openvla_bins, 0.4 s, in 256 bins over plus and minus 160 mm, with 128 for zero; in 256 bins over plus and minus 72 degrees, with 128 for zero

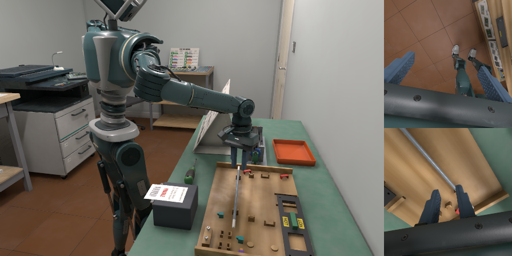R 162 127 916, 1 93 36, -79 -21 58, 27. L -265 -332 1631, 1 94 35, 62 27 -73, 110. Base. Camera 532, -1 -94 -35

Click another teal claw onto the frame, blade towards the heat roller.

96 159 68 128 177 146 63 128 128 128 128 128 128 255 128 128 128
